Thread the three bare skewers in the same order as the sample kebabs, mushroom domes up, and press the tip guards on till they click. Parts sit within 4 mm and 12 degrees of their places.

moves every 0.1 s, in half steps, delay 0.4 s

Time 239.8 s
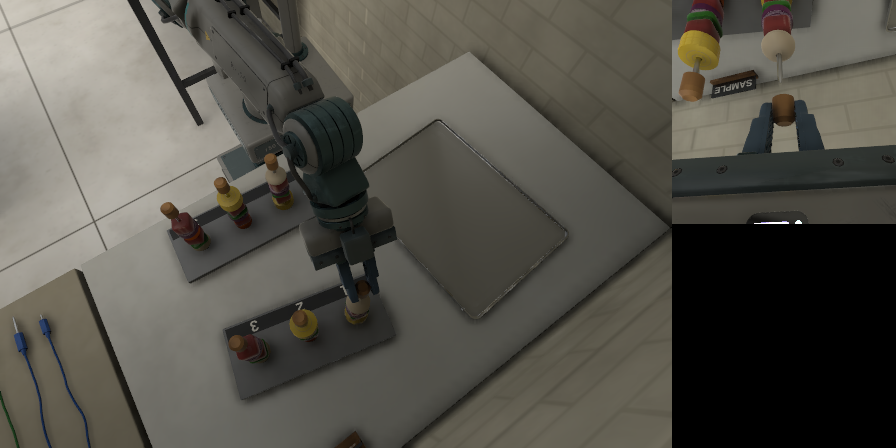C566 R507630276522580444593500536021e444588382

R500518500
R500516500
R500518500
R501518498
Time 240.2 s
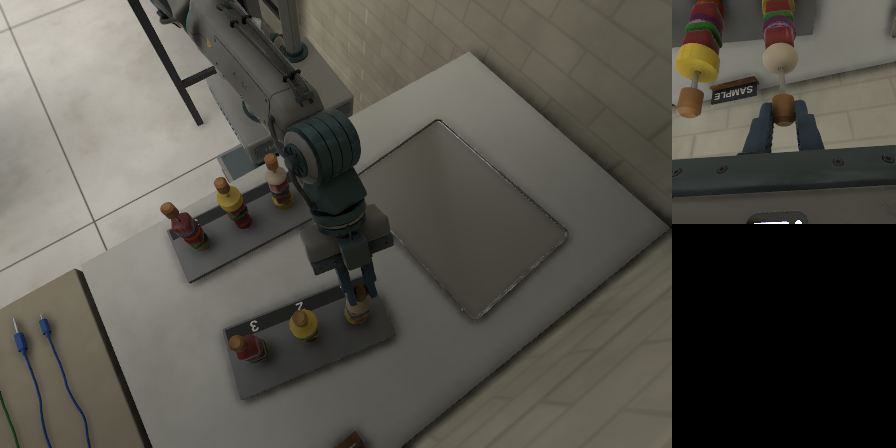C566 R507635276522580444593500536021e443588382

R502518497
R501522494
R502524492
hold
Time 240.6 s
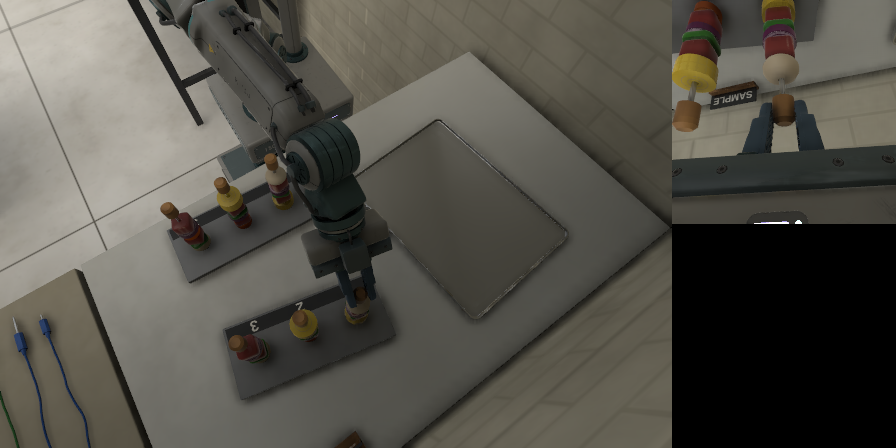C566 R507638276522580444593500536021e443588382

R501520494
R502510497
R500502500
hold
hold
